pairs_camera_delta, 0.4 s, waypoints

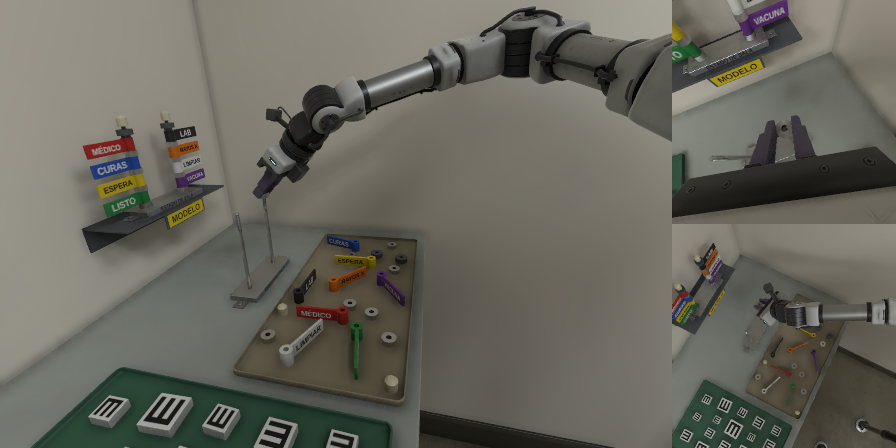R -155 -74 701, -60 57 56, 43 -36 83, 21. Camera 381, -5 -92 -38

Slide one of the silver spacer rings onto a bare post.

position x=+0 y=+10 z=+5 rotation rx=+0.1 ry=+0.1 rz=+0.0 grip=-21
